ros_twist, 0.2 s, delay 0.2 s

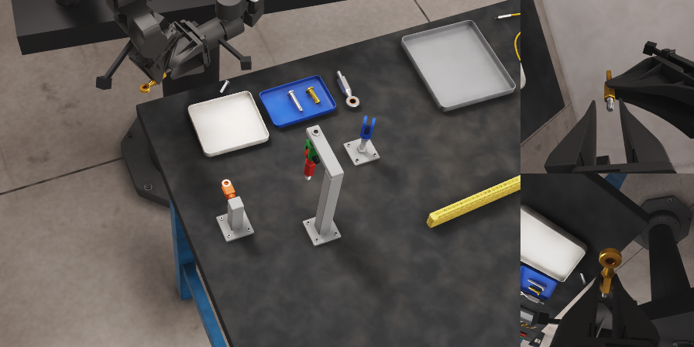R 432 -160 102, -5 38 -92, -82 -54 -18, 15. L 413 -114 93, 36 -93 -2, -12 -7 99, 28. Camera 1540 -301 1452, -51 18 -84, 26 96 5

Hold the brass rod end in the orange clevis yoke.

right_twist: {linear: {x: 0.000, y: 0.000, z: 0.000}, angular: {x: 0.00, y: 0.00, z: 0.00}}
right_gripper: {position: 0.014}
left_twist: {linear: {x: 0.015, y: -0.042, z: 0.016}, angular: {x: -0.05, y: -0.07, z: -0.01}}
left_gripper: {position: 0.028}
